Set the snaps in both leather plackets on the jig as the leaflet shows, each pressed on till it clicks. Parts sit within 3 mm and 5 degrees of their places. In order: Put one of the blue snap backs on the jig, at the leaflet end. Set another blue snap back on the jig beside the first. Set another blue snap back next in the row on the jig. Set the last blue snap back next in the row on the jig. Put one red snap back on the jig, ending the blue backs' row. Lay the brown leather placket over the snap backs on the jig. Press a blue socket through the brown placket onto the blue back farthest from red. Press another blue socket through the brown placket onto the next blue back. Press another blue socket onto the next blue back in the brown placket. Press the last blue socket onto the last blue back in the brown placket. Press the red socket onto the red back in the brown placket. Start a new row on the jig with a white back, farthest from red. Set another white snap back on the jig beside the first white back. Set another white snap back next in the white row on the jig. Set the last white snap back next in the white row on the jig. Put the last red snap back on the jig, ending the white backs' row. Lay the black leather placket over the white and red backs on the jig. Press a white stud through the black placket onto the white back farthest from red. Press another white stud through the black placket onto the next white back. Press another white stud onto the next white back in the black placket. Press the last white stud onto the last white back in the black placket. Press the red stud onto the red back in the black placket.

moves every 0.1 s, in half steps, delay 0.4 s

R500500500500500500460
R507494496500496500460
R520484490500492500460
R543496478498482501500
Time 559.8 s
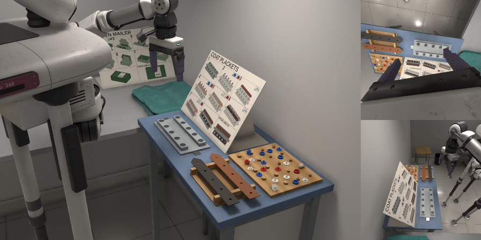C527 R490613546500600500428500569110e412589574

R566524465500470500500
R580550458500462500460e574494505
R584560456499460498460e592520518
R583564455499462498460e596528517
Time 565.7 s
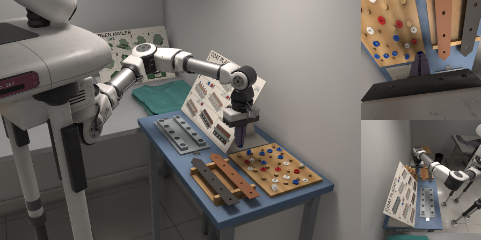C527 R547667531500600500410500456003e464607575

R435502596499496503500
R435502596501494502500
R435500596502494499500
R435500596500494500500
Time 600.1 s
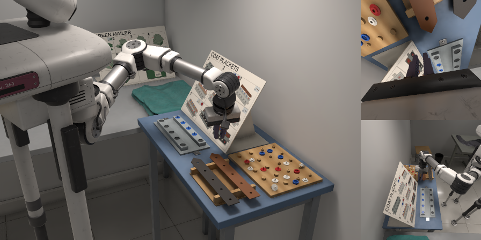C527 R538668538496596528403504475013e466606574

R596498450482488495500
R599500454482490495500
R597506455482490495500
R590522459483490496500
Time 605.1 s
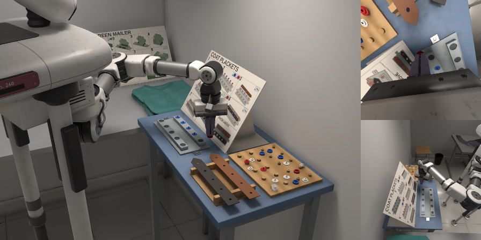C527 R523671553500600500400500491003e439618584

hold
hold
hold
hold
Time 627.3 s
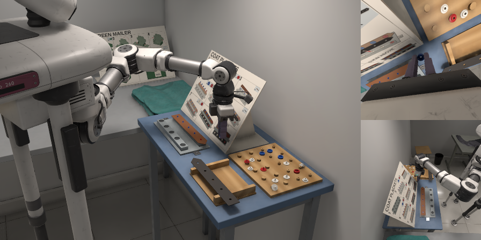C527 R534668548500600500512500401018e447610582

R437500599500520500500
R437500599500518500500
R436500597502518499500
R437500599503520501500
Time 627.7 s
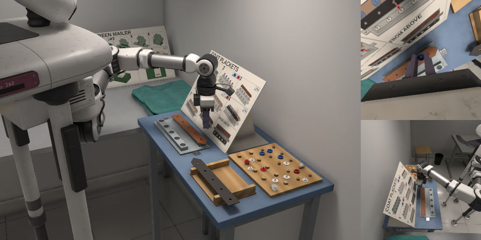C527 R521668568500600499498499400018e430613584

R438506596503520501500
R442516591501518502500
R458530565500512500500
R479538535
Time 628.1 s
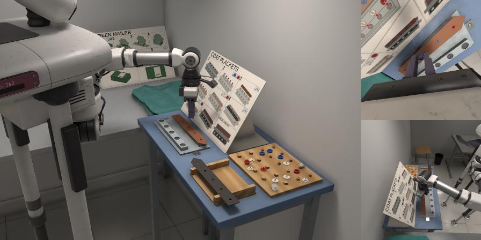C527 R508668587501600500486500401018e416615583

R495532510
R499518503
R500506500
hold
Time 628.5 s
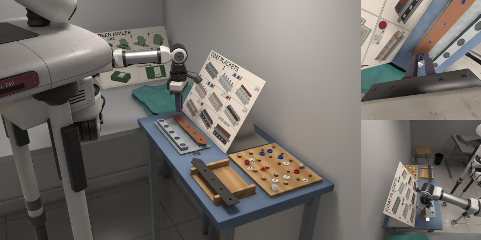C527 R498673603500600499475499403018e410618583

hold
hold
hold
R500506500
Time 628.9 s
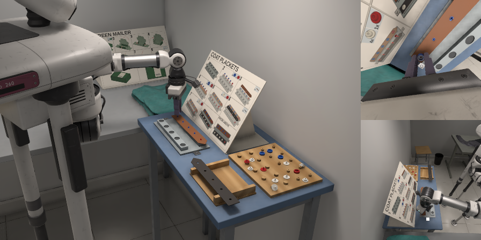C527 R498676603500600500475500403018e410620583

R500510500
R500512500
R500510500
R500510500
R500510500
R500514500
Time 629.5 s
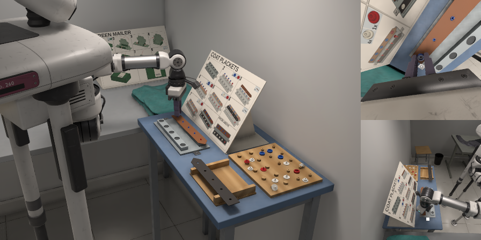C527 R498677603500600500475500403018e410620583

R499520498
R499528498e498520501
R499534498
R500538500
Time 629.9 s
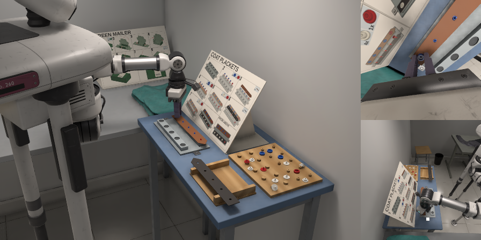C527 R498679604500600500475500403018e409621583

R500540500
hold
hold
R499520498
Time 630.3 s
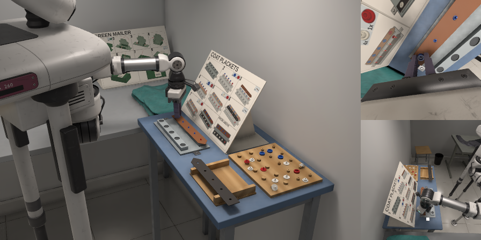C527 R498679603501600501475501403018e409622583

R499504498498502501510
R499500498498502501507
hold
hold
hold
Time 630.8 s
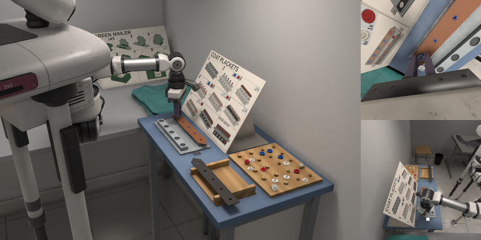C527 R498679603500600500475501403018e409622583

hold
hold
hold
hold
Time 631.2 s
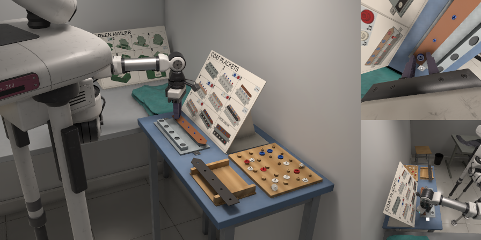C527 R497679603500600500474500403025e409622583

R500488500
R503472498
R511454484500504500500
R519446462500510500500
R533458432500520500500
R545476410500528500500
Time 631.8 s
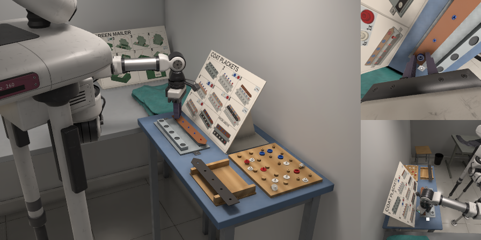C527 R497678603500600500474500403025e409621583

R553492397500532500500
R552498396498532501500
R552500396498532501500
R552500396500532500500
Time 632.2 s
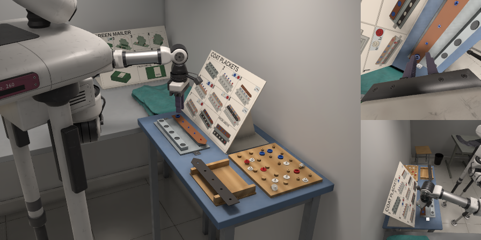C527 R502669594500600500465500406025e414616583

R554500395500530500500
R552500396500530500500e577504501
R553502397500532500500e582504498
R553502397499532498500
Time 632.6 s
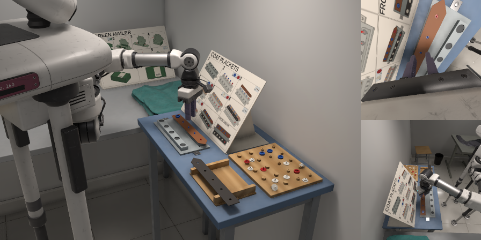C527 R511668576500600500448500415025e422615584

R556500398497532499500
R561500402498530501500
R575500417500528500500
R590500433500526500500
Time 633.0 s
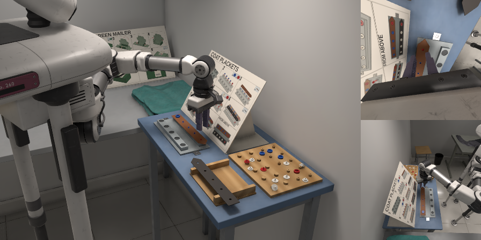C527 R524668553500600501428500430025e441615583

R605498460499522498500
R613498480499518498500
R616498495501514497500
R617500501501512497500
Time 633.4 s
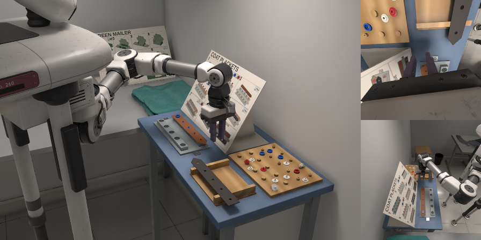C527 R535668536500600500417500444025e456614580

R619500505501512497500
R617504506501512497500
R611520507501510497500
R599538506501508497500
